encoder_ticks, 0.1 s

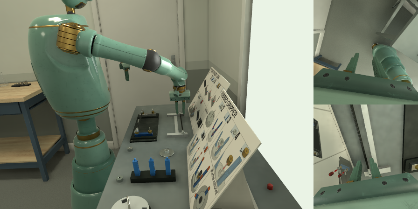R joints 72 10 -102 55 -121 78 -45, 520 -89 52, 0 0 -100, -95 31 0, 24. L joints 54 90 -75 123 101 -84 59, 301 422 172, 0 0 -100, 0 -100 0, 40. Torso joints 463. Base. Camera 126 -1168 508, 22 92 -33, 96 -26 -8
2872,2162,884,2678,676,2938,1540,24,2664,3070,1196,3445,3196,1094,2722,40,463,0,0,2048

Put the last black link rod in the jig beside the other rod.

2848,2144,884,2635,679,2917,1525,24,2664,3070,1196,3445,3196,1094,2722,40,463,0,0,2048
